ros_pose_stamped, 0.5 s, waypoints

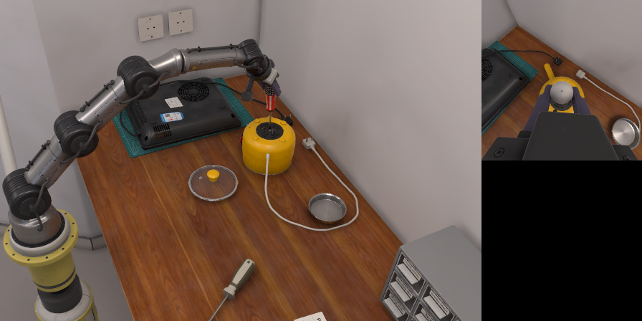R 700 137 1028, 49 34 -80, 54 -84 -3, 33. Camera 56 -957 1934, 33 65 -69, 90 -42 3
pose: {position: {x: 0.7001, y: 0.1369, z: 1.0277}, orientation: {x: -0.912, y: -0.262, z: -0.297, w: 0.103}}
gripper: {position: 0.0326}

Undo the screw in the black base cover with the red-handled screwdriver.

pose: {position: {x: 0.7001, y: 0.1368, z: 1.0297}, orientation: {x: -0.849, y: -0.434, z: -0.266, w: 0.141}}
gripper: {position: 0.0000}
